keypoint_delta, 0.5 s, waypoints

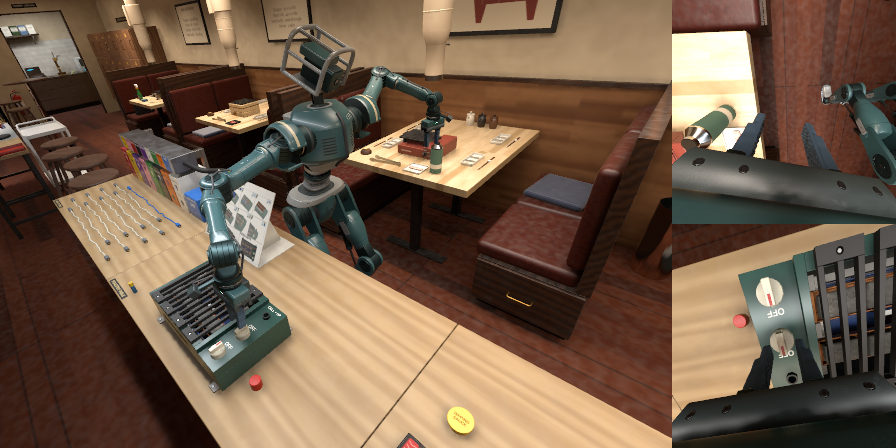R -327 666 609, -8 99 -8, -72 0 70, 32. L 419 592 1598, 0 100 1, -86 0 -51, 52. Base. Camera 814, -5 54 84, 100 9 0

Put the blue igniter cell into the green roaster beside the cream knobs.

R339493588479498494495498508 L500500500 B500500500
